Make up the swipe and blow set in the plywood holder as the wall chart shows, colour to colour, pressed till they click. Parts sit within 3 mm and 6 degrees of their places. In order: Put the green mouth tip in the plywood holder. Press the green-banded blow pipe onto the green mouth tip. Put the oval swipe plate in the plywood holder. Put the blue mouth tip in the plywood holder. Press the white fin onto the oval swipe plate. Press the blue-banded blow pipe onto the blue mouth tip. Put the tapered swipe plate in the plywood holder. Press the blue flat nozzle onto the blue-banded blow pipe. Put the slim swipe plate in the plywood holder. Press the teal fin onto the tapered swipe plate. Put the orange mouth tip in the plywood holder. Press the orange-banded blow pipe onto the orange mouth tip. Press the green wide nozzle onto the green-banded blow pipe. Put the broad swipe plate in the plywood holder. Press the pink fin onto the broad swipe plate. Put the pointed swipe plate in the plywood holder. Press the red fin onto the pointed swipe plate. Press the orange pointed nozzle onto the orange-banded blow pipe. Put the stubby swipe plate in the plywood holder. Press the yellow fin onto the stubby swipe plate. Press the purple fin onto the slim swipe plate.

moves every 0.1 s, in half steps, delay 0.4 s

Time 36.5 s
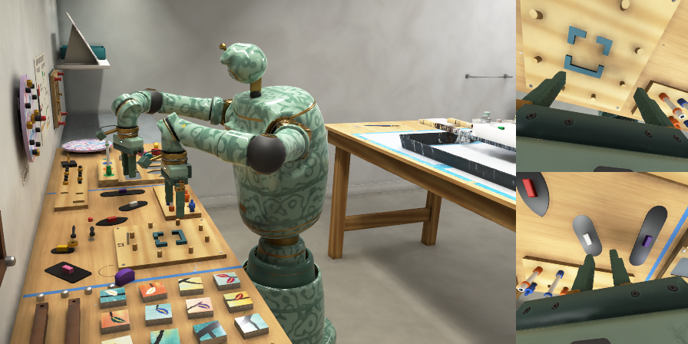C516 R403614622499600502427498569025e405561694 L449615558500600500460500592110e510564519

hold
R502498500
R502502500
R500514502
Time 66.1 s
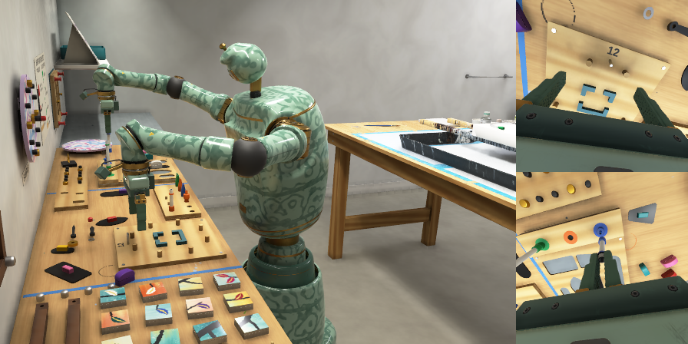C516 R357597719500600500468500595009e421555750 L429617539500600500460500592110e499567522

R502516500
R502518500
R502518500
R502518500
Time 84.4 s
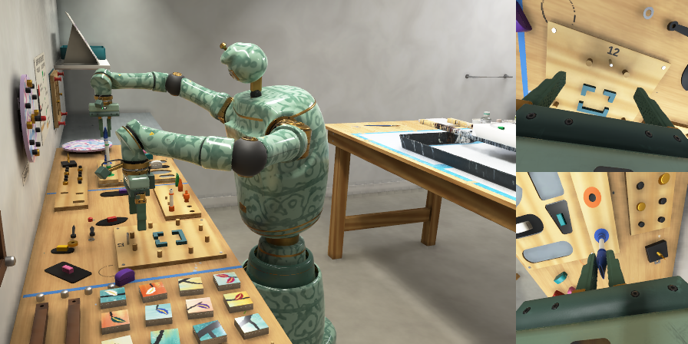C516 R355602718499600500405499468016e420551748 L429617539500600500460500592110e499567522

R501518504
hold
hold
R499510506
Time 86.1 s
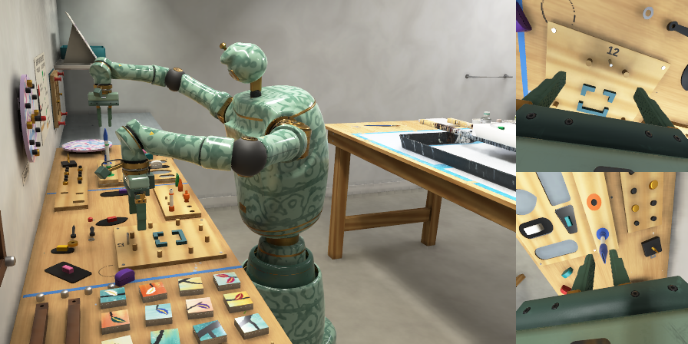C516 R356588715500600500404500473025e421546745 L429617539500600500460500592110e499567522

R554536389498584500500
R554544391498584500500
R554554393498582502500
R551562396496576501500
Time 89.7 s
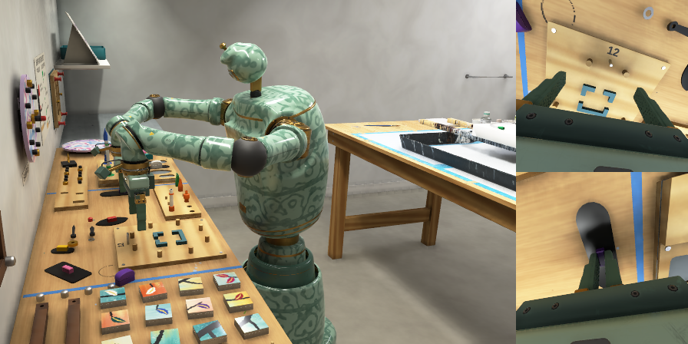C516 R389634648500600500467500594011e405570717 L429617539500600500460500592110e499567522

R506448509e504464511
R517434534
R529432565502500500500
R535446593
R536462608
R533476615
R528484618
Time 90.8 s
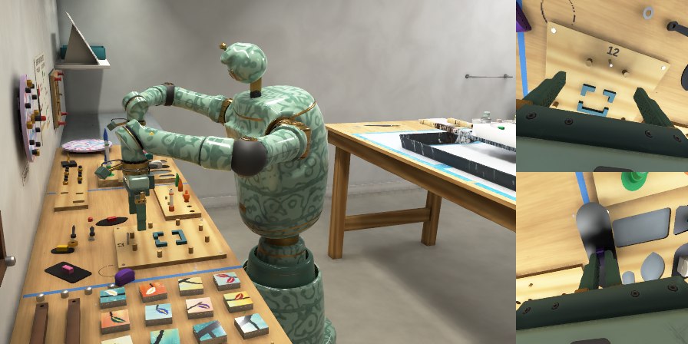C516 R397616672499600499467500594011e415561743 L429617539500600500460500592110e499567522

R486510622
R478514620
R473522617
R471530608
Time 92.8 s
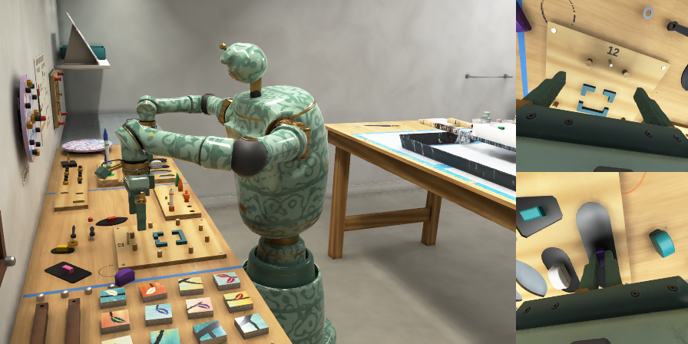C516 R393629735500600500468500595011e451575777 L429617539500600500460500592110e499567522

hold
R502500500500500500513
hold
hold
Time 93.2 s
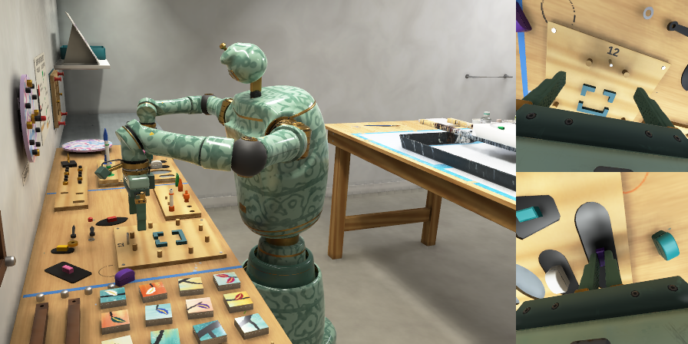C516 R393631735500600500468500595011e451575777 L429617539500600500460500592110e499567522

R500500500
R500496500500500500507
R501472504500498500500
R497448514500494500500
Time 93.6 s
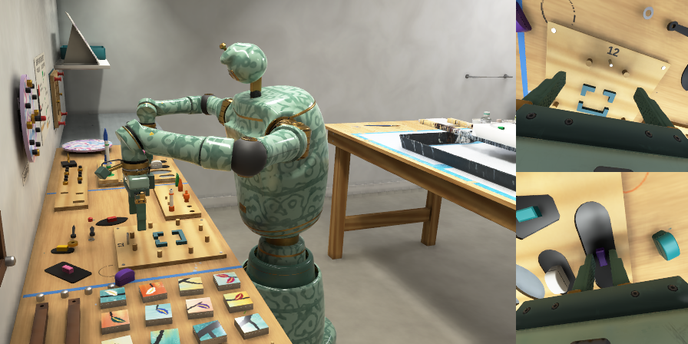C516 R393631735500600500468500595024e451575777 L429617539500600500460500592110e499567522

R491442543500482500500e510504502
R484450574500468500500e516506503
R478470592500458500500e515506505
R478490593502454500500
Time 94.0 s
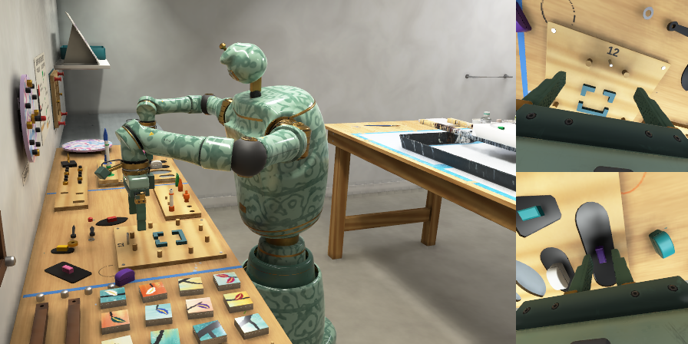C516 R392627736500600500467500594031e452575777 L429617539500600500460500592110e499567522

R485510570502466498500
R491522543502482498500
R495518522
hold
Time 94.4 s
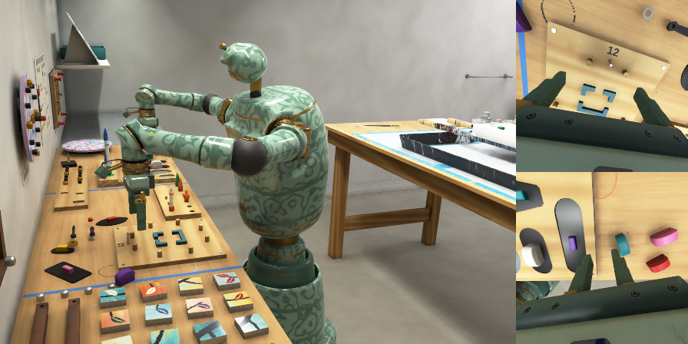C516 R389619749500600499448501586031e455576778 L429617539500600500460500592110e499567522

hold
hold
hold
R500520498
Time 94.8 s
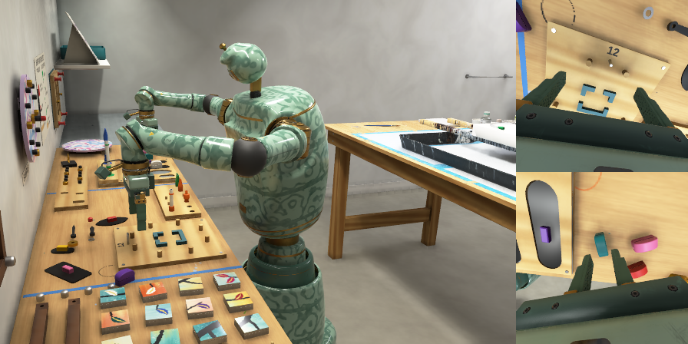C516 R387622760500600500435500576031e456576778 L429617539500600500460500592110e499567522

R499540496500502502500
R498550498
R500548500
R500534500
R500518500
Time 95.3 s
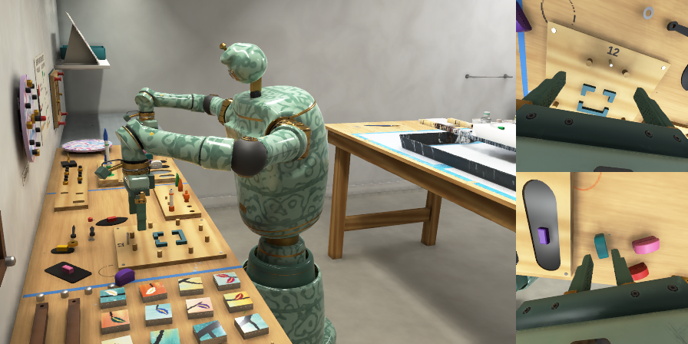C516 R387625759500600500435500576031e456576778 L429617539500600500460500592110e499567522

hold
R502500500
hold
R500498500500500500469
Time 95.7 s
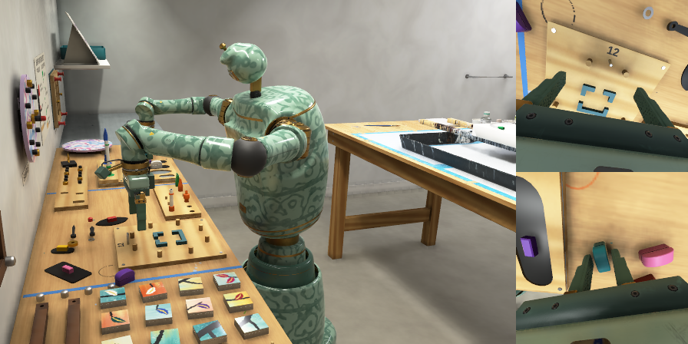C516 R386633759500600500435500576031e456576778 L429617539500600500460500592110e499567522

hold
hold
hold
hold
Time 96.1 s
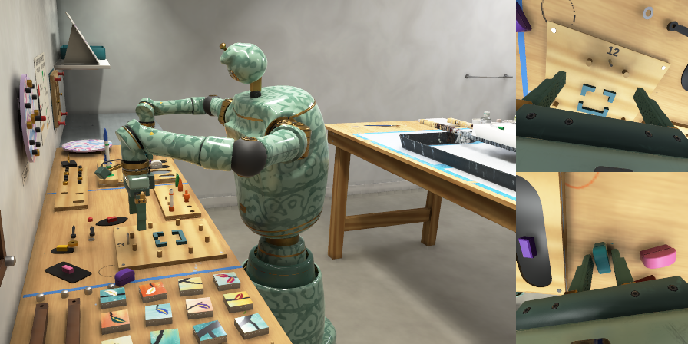C516 R387634759500600500435500576031e456576778 L429617539500600500460500592110e499567522

hold
R502472498
R500444490500496500500
R496428462500478500500
R490426432500458500500
R486444413500438498500
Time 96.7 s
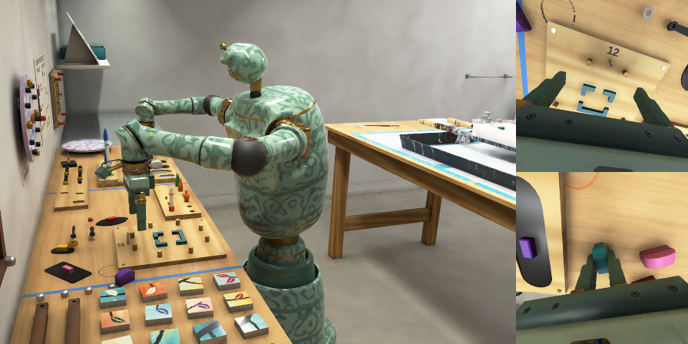C516 R386634759500600500435500576018e456576778 L429617539500600500460500592110e499567522

R485470409500422498500
R485490409500416500500
R484502411500416500500
R483514406500418500500e446482466
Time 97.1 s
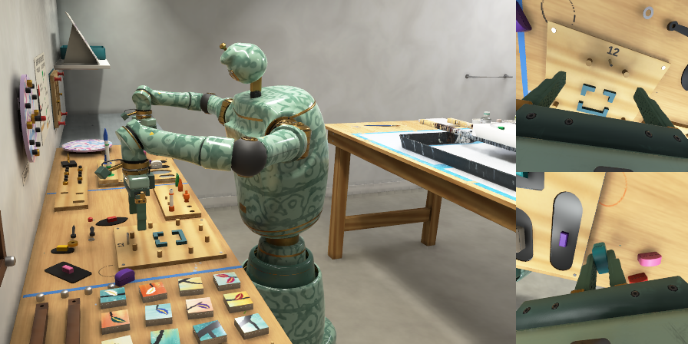C516 R385619749499600500420499560018e452574777 L429617539500600500460500592110e499567522

R484526404498426500500e444482464
R487534426498448500500
R492538453498470500500
R497524477
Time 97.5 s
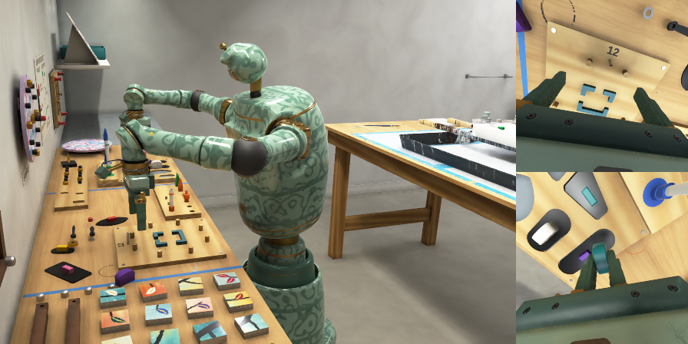C516 R381617729500600500400500502018e441571771 L429617539500600500460500592110e499567522

R501508494
R502500500500500502500
hold
hold
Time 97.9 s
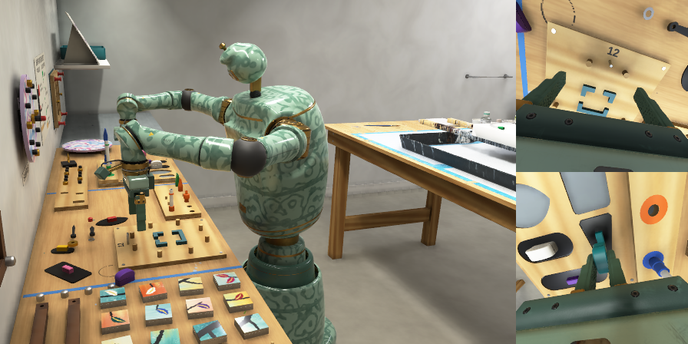C516 R378625715501600500405501468018e431569764 L428617539500600500460500592110e499567522

R502498498
R505500487
R507504475500502500500
R507506479
R504510491
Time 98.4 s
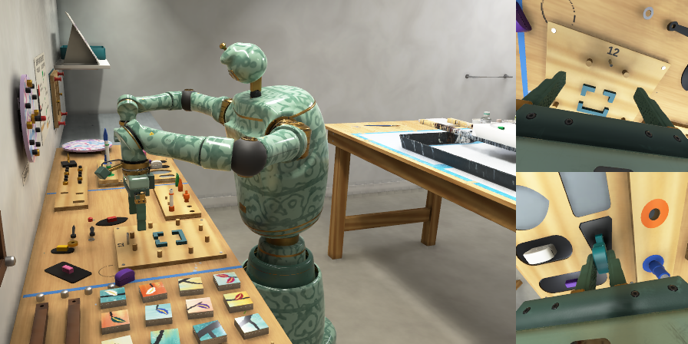C516 R378625715500600500405500468018e431569764 L429617539500600500460500592110e499567522

R500514500
R500516502
R500518500
R502518500
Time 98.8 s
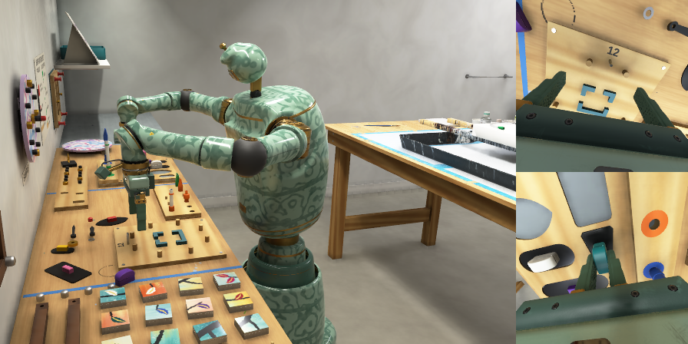C516 R379626711500600500405500469018e430569763 L429617539500600500460500592110e499567522

R502516500
R502520500
R502524502
hold
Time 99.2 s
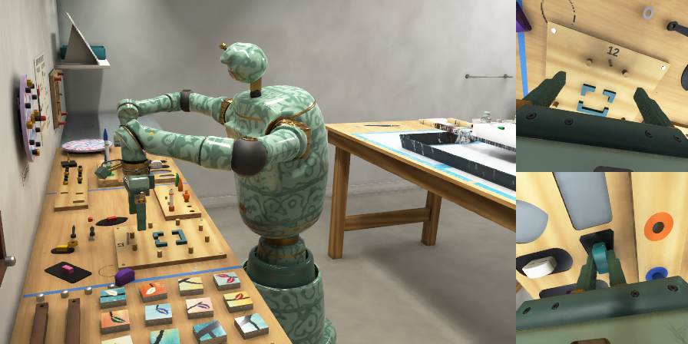C516 R379630711500600500405500469018e429570763 L429617539500600500460500592110e499567522

R502524502
hold
hold
R502526502
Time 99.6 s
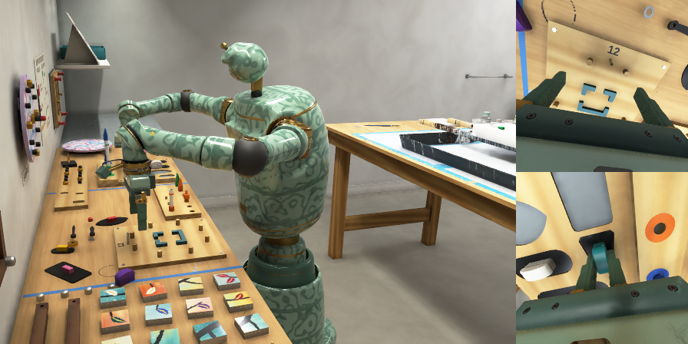C516 R379630711499600500405499469018e430570763 L429617539500600500460500592110e499567522

R502528502
R502530502
hold
R502530502
hold
R502532502
hold
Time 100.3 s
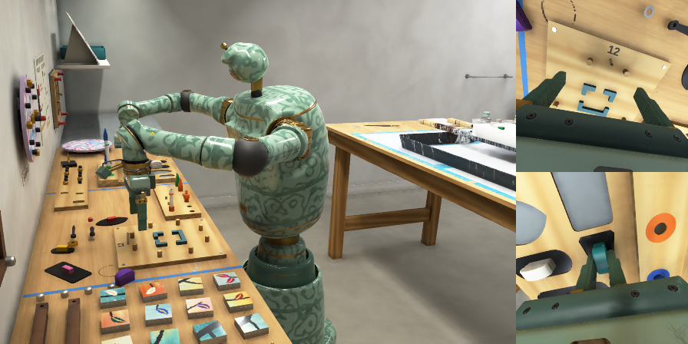C516 R379630711499600500405499469018e429570762 L429617539500600500460500592110e499567522

hold
R502514502
R502500502500500498513
R502498500
R502494500
hold
R500492500
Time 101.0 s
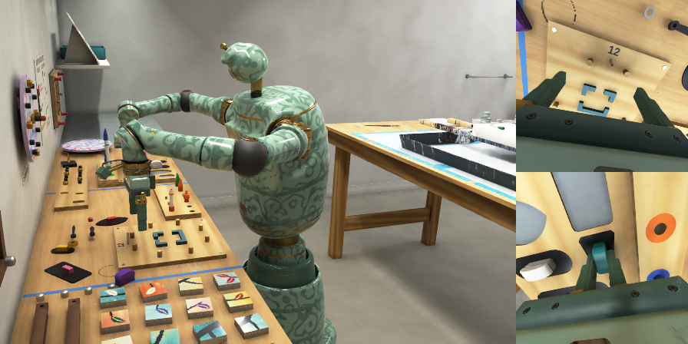C516 R379631711500600500405500469021e429570762 L429617539500600500460500592110e499567522

R500464500
R505434495
R528430465500504500500
R553444432500508498500
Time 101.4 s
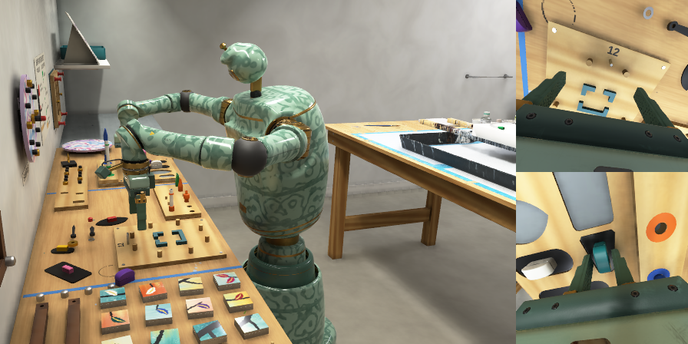C516 R380630711500600500405500469031e429570763 L429617539500600500460500592110e499567522

R568464410500510498500
R577478400500514500500
R581486397500518500500
R582488395498518498500e453486441
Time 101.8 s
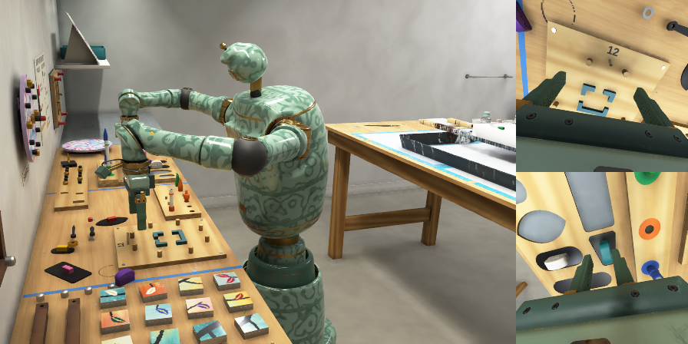C516 R383618706500600499404500471031e429568762 L429617539500600500460500592110e499567522

R582492395498520498500e450486428
R582494395498520498500
R584496395498520498500
R582496395498522500500
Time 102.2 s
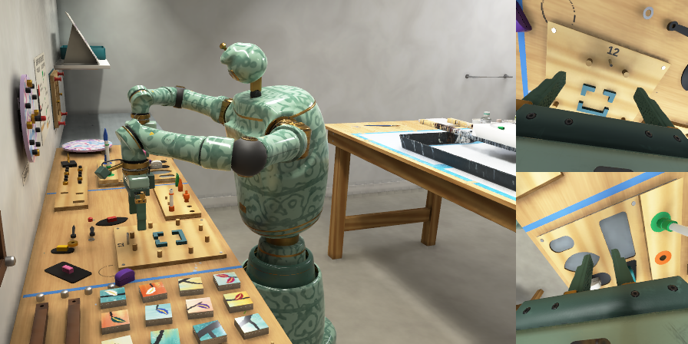C516 R399613685500600501402500482031e422565754 L429617539500600500460500592110e499567522

R582498395498522500500
R584498393497520497500
R584500393497520497500
R582504395498518498500
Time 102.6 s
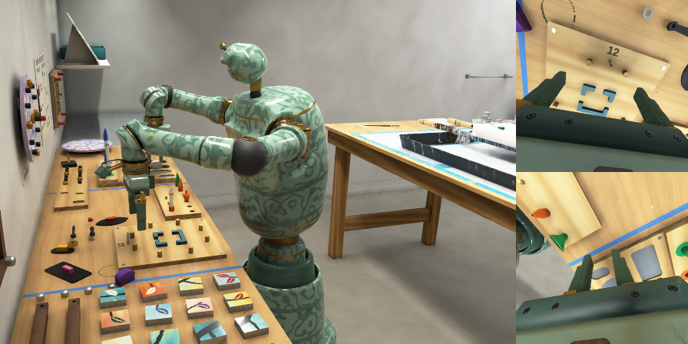C516 R416611662500600501400500497031e411562736 L429617539500600500460500592110e499567522

R581508397498516500500
R578514402498514500500
R559526427
R536534457498504498500
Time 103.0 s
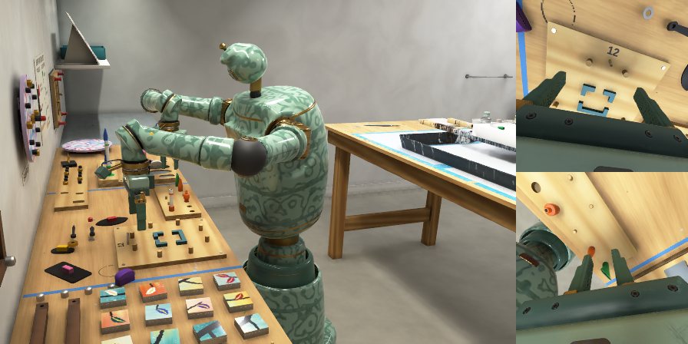C516 R433611640500600500401500512031e404563709 L429617539500600500460500592110e499567522

R516524481
R506508493
hold
hold
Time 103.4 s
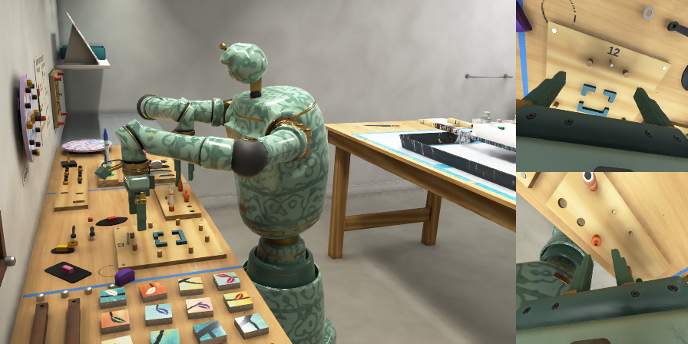C516 R447615622500600501402500519031e407565683 L429617539500600500460500592110e499567522

R500518500
R498538498
R500548498500500502500
R500546500
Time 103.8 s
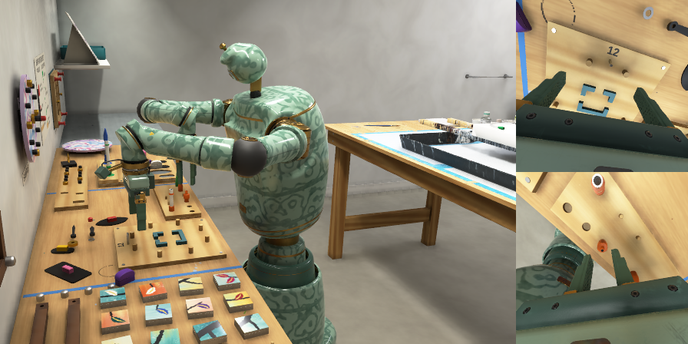C516 R448617620501600500402501520031e408567680 L429617539500600500460500592110e499567522

R502534500
R500518500
hold
hold
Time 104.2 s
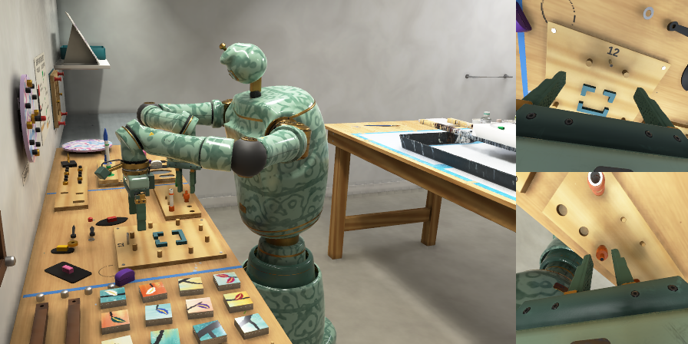C516 R448624620500600500402500520031e408571680 L429617539500600500460500592110e499567522

R502498502500500502469
hold
hold
hold
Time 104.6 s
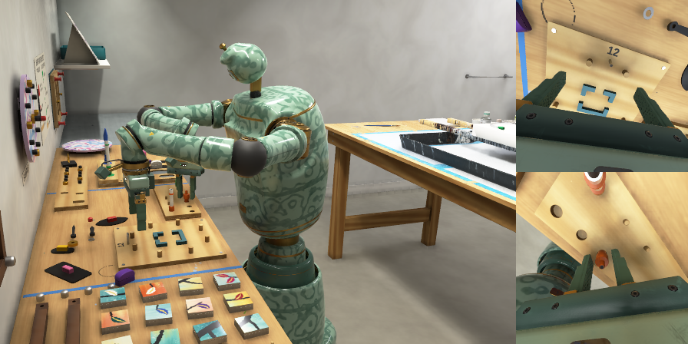C516 R448629620500600500402500520031e408574680 L429617539500600500460500592110e499567522

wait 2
R500478500
R497454505
R484438529
R467434558500500498500
R450446581e481474600
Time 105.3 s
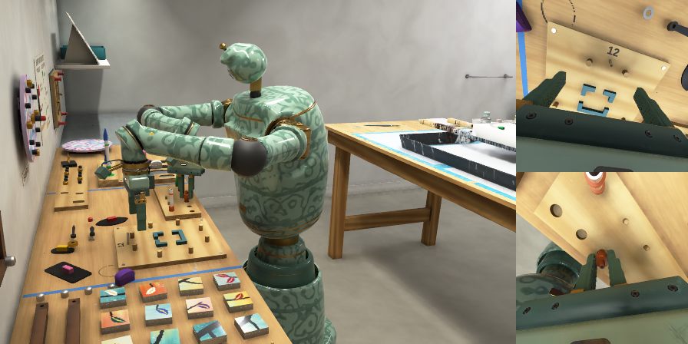C516 R448629620499600500402499520018e408574680 L429617539500600500460500592110e499567522

R437462595e487484618
R430476600
R426484599
R422492598
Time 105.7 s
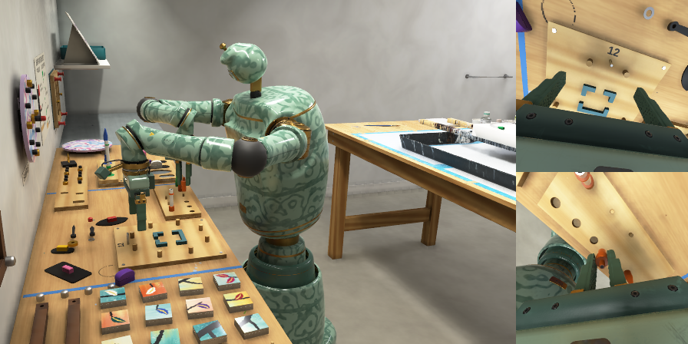C516 R444617626500600499402500520018e406567687 L429617539500600500460500592110e499567522

R416496595
R413498590
R412500587
R406502584502502502500
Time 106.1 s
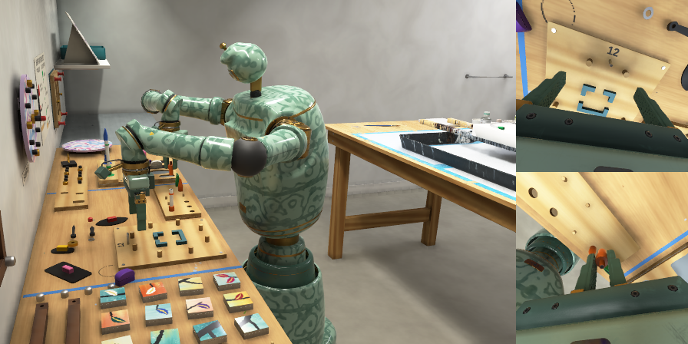C516 R430611647501600499402501520018e405564714 L429617539500600500460500592110e499567522

R403506581
R400510577
R399512572
R396514568
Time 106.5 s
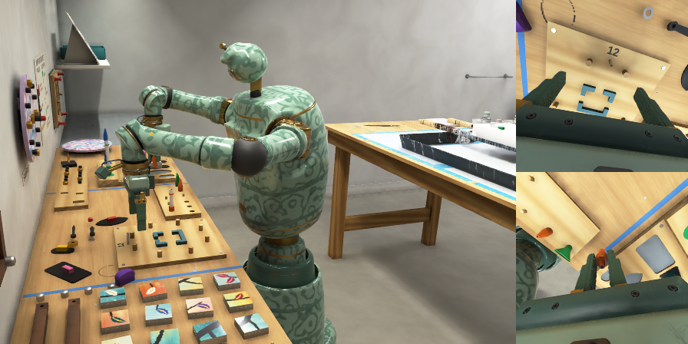C516 R412610666501600499402501520018e412563738 L429617539500600500460500592110e499567522

R394516565
R395520561
R398524554
R420530540503500503500
